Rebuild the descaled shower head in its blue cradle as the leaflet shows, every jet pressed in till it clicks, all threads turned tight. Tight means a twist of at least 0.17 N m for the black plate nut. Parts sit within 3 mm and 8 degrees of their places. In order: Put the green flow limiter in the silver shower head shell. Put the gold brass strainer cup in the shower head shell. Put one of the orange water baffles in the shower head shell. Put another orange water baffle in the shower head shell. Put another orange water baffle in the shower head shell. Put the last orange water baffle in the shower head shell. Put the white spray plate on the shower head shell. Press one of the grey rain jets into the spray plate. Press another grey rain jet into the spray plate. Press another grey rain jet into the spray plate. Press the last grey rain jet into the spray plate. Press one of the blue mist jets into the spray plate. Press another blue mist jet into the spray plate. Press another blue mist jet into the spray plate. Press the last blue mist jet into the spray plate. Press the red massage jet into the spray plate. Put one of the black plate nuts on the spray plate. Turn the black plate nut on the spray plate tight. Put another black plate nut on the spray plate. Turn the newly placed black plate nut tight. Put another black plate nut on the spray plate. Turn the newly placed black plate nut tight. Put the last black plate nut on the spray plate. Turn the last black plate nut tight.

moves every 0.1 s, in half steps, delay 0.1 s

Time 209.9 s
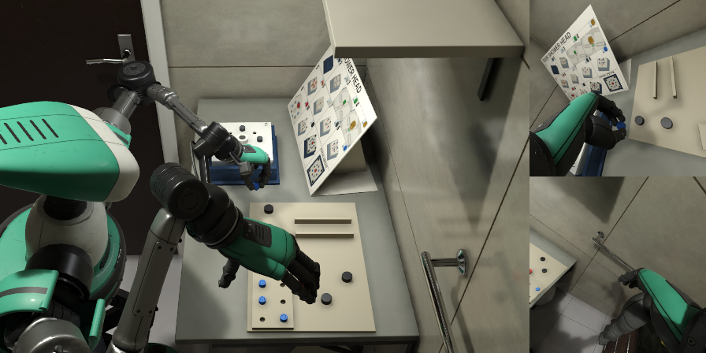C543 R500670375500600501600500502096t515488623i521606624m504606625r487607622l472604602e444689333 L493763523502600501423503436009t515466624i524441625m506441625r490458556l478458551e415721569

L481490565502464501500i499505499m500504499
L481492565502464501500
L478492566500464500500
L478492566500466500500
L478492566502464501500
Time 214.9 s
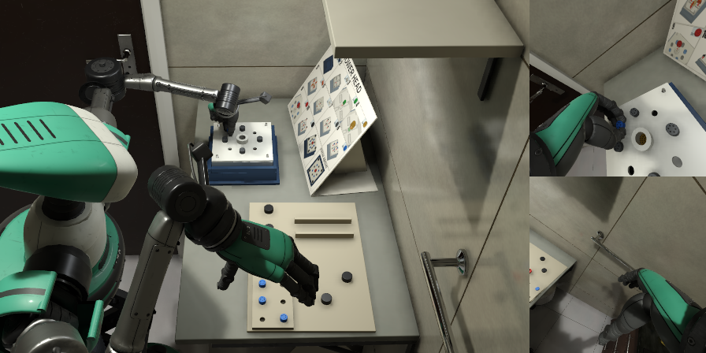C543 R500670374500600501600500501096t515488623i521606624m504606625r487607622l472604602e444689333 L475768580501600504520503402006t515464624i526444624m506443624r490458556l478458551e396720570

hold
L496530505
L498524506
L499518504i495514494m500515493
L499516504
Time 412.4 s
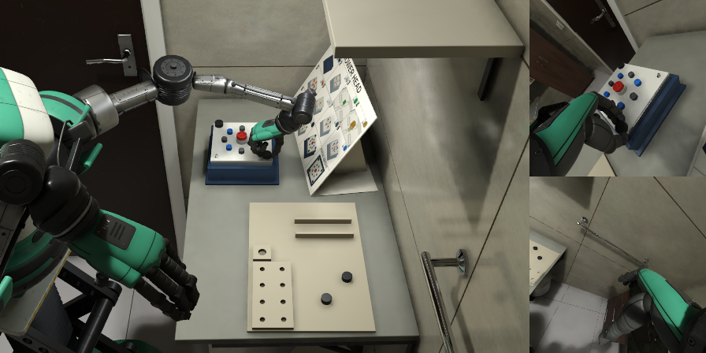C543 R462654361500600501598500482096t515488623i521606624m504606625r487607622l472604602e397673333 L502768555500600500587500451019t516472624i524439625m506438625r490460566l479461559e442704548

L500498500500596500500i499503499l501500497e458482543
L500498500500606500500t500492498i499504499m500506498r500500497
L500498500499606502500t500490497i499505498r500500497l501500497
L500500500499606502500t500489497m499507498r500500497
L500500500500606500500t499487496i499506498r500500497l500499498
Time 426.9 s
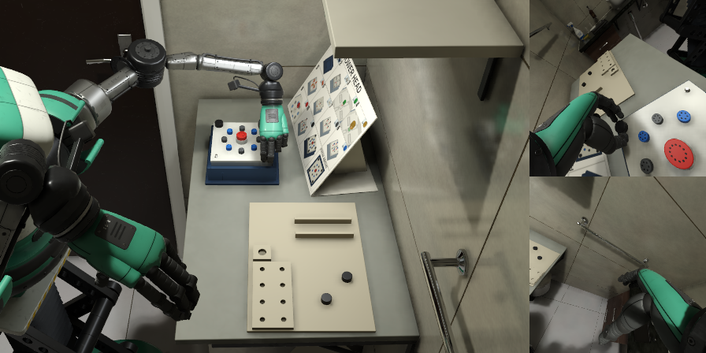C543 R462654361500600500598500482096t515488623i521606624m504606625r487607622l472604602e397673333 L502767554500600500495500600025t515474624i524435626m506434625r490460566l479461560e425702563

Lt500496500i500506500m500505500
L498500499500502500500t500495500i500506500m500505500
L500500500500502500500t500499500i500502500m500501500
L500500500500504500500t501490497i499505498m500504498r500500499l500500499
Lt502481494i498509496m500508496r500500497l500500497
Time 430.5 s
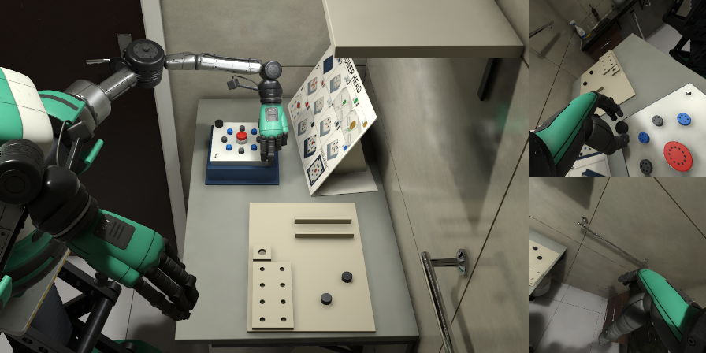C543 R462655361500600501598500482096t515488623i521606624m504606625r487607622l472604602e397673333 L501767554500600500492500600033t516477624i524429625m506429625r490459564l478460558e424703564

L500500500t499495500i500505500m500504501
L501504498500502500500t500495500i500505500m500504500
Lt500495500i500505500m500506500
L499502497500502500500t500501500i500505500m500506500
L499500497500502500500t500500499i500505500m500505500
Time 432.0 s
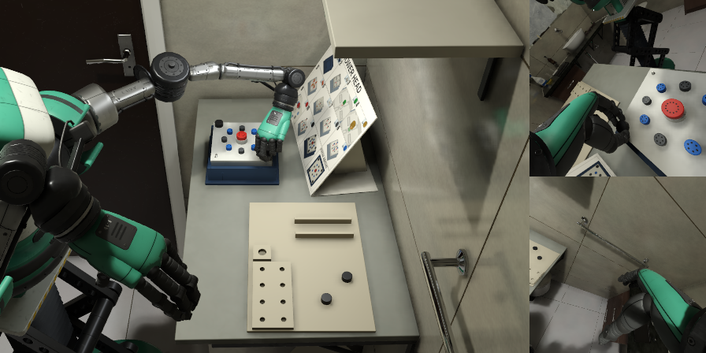C543 R462655361500600500598500482096t515488623i521606624m504606625r487607622l472604602e397673333 L502768554500600499561500579016t520472624i524440626m506442625r491460562l479461556e445705546

L499496502500570500500t494479493r499500497l500500498
L499496502500544500500t491479493r499500497l500500498
L499496502502518501500m501507497l500500498
hold
L498498503500500500500t490479492i498516494m501506497r500499498l500499499
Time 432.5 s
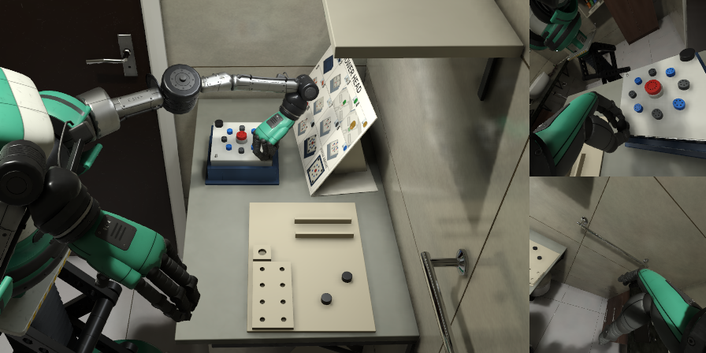C543 R462655361500600501598500482096t515488623i521606624m504606625r487607622l472604602e397673333 L502767554500600500588500548015t521471624i524439626m505445624r490460558l479460553e448706540

hold
Lt489479492m500506497l500499499
Lt492484495i497512496m500504498r500499500
Lt497495499i499504499m500501499r500500501
L497496505500498500500t500501500i500499500m500499500l500501501
L497494505t500501500i500499500r500501500
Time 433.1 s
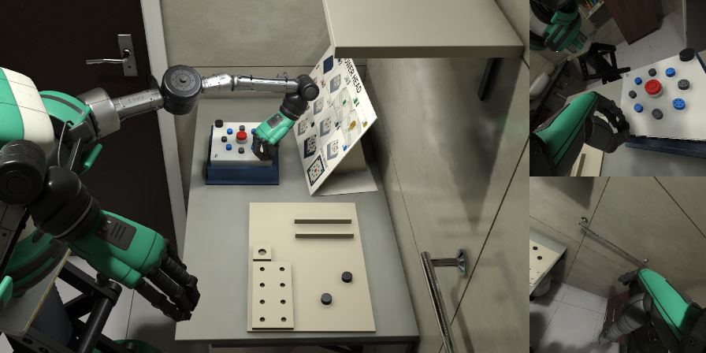C543 R462655361500600501598500482096t515488623i521606624m504606625r487607622l472604602e397673333 L502767554500600499587500549016t521472624i524438626m505444624r490459557l478459551e448706540

L498494503503490499500t500502500i500499500m500498500
L498494503503456499500t500502500i500498500m500498500
L496496503501418498500t499505500i500494499m500493499r500500501l501500501e465488551
L498500503501398498500t497506500i499492499m501487499r500500502l501501502
L497500501499394497500t496503500i499494499m502487499r500499505l501501505
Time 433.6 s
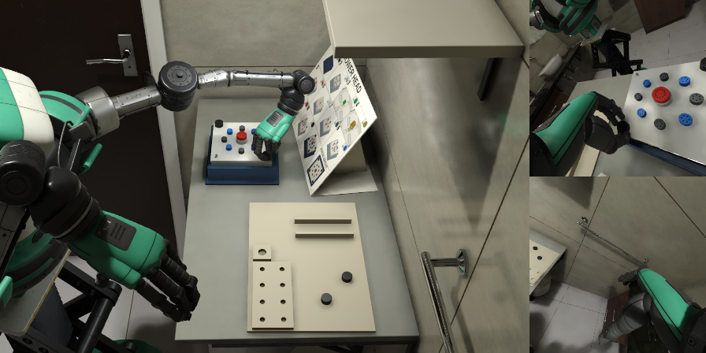C543 R462654361500600501598500482096t515488623i521606624m504606625r487607622l472604602e397673333 L502767554500600501562499579026t521476624i525433626m505437624r490460558l478460553e441704549

L499500497498392499500t496500500i499498500m501494501r500500504e402486585
L500496496498400499500t497498500m500500501
L500496496497436498500r500500502l500500502
L502496497497474498500r500500502
Lr500500502l500500502
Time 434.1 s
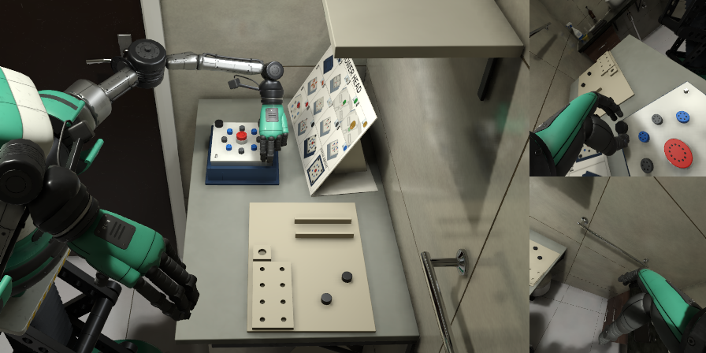C543 R462654361500600501598500482096t515488623i521606624m504606625r487607622l472604602e397673333 L501766554500600500491500600033t516477624i523430625m506429625r490460563l479461558e424703564

L501500498r500500502
Lr500500502
hold
hold
L499500502
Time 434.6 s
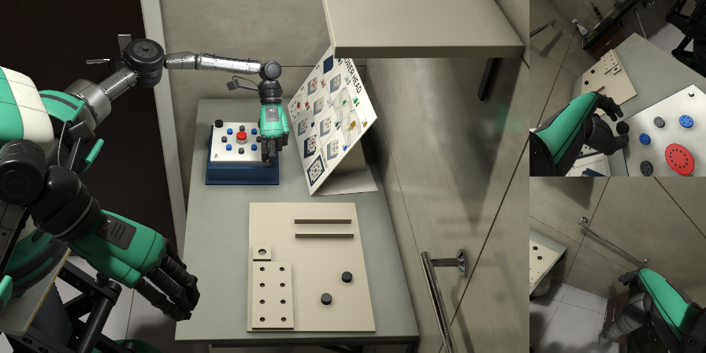C543 R462654361500600500598500482096t515488623i521606624m504606625r487607622l472604602e397673333 L502766554500600500490500600032t516477624i523430625m506429625r490460566l479461559e424703564

L499500502
hold
hold
L499502502t499498500i500502500m500502500
L499504502t499496500i500505500m500505500
L499504502500502500500
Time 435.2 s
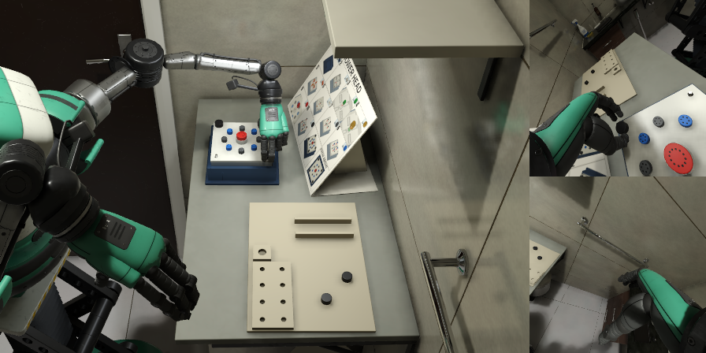C543 R462654361500600501598500482096t515488623i521606624m504606625r487607622l472604602e397673333 L501767554500600499490501600030t515476624i523431625m506430625r490460566l479461559e424703564

L500502500501504498500t500496500i500505500m500505500
L500500500t500497500i500505500m500505500
L500498500500502500500t500497500i500505500m500505500
Lt500501500i500505500m501500500
L500500500500508500500t500496499i500502499m500502499
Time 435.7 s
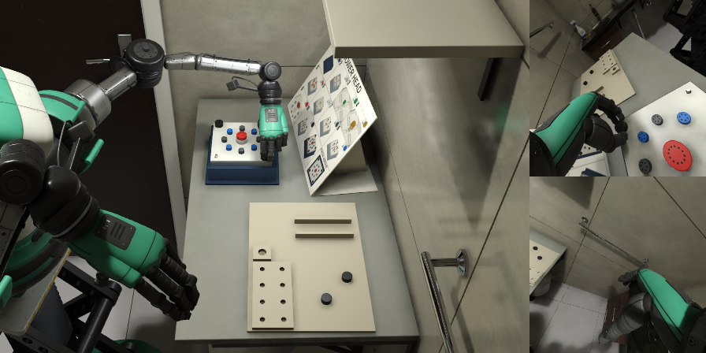C543 R462654361500600501598500482096t515488623i521606624m504606625r487607622l472604602e397673333 L501767554500600500492500600020t515472624i524438626m506437626r490460566l479461559e424703563

L499500502500534500500t501486496i499505498m500506497r500500498l500499498
L499498502500560500500t502482495i499507497m499509496r500500497l501500497
L500498500499572502500l501499497
L501498498501574503500t500485496i499508498m500509497r500500497l501499497
L499498497502576501500t498484495i498510497m500509497r500500497e568504435
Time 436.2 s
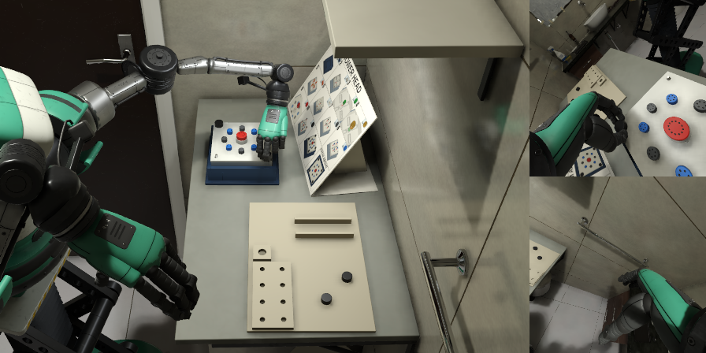C543 R462654361500600500598500482096t515488623i521606624m504606625r487607622l472604602e397673333 L502768555500600499535501594016t519469624i524438625m505438625r490460563l479460556e438705553

L498496499500576500500t496481493i498512496m500509496l500500498
L500496500500576500500t494479493m500510496r500500497l500500498
L498498499499570502500t492480493l500500498
L498496499499546502500t490481493i498511496r500499497l500499498
Lm501510495l500499498
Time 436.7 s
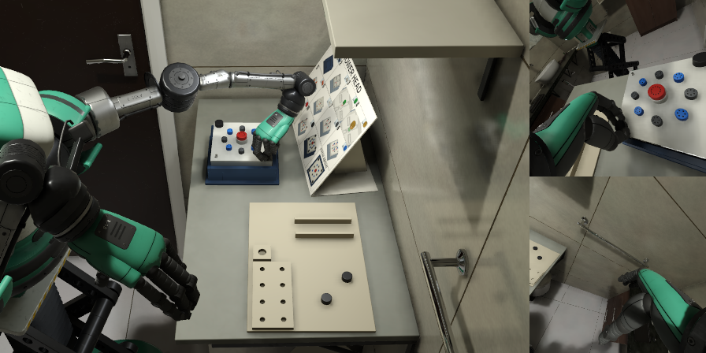C543 R462654361500600500598500482096t515488623i521606624m504606625r487607622l472604602e397673333 L501768555500600499585501553013t522467624i524440625m505439625r491460559l479460553e448706540

hold
Lt489481493i498509497r499499499l500499499
hold
Lt488481492r499499499
Lt494490497i500504499m500506498
Lt501500500i501500500m500501500r501501500
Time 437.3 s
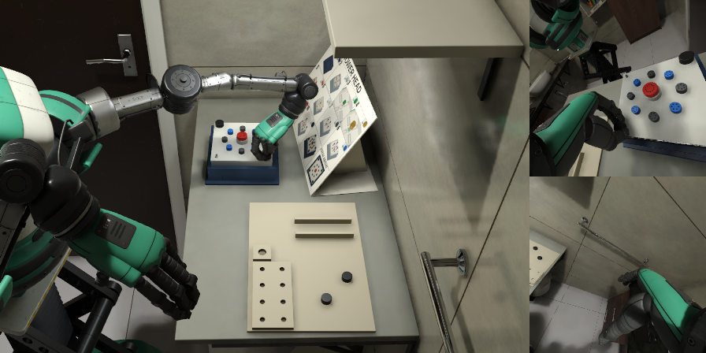C543 R462654361500600500598500482096t515488623i521606624m504606625r487607622l472604602e397673333 L501768555500600500586500551013t520467624i523441625m506437626r490458557l478458551e448706540

L500496496500498500500t502501500i500498500m500500499
Lt501502500i500497500m500499499
L501496498501494498500t499502500i500497500m500498500
L500496500501486498500t499502500i500497500m500497500
L499490502500484500500t496509500i500491500m500492500r500501502l500501501
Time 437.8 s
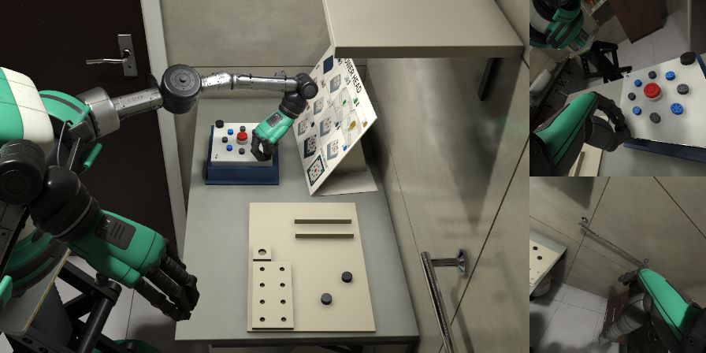C543 R462654361500600501598500482096t515488623i521606624m504606625r487607622l472604602e397673333 L502767554500600500584500554019t522471624i524438625m506435626r491459557l478458551e448705542

L499482502t494511500i500490501m500492500r499499505l501503503
L504472493500494500500t494507500r499501505l501502506
L509466480500486500500i500496500
L516470468500476500500r500500502l500500503
L521482459500470500500i500499500r500500502l500500502
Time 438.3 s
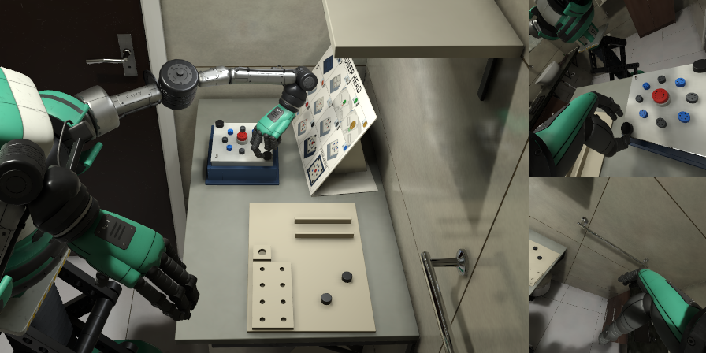C543 R462654361500600501598500482096t515488623i521606624m504606625r487607622l472604602e397673333 L503761552500600500577500564038t516480624i524428625m506427626r490460562l479461557e447703543

L525494455500468500500r500500502
L525498455500466500500r500500502l500500502
L525500455500464500500r500500502e498492503
L523502454498464499500e495490509
L523502454498466499500
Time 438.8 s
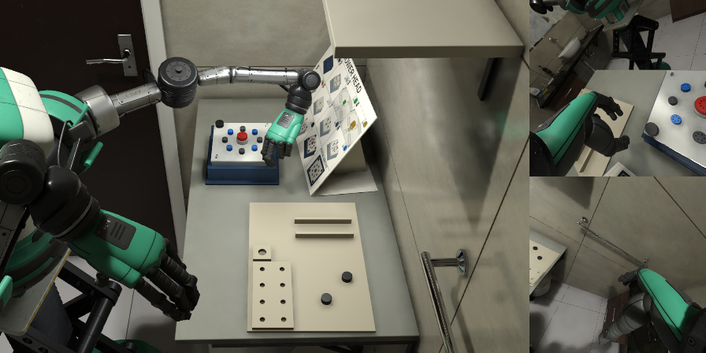C543 R462655361500600501598500482096t515488623i521606624m504606625r487607622l472604602e397673333 L509759540499600500554500584038t516480624i524427626m506427626r490460565l479461559e447701543

L523502454498466499500
L525502455498466499500
L525504455501466498500
L525504455501466498500
L523504454498466499500
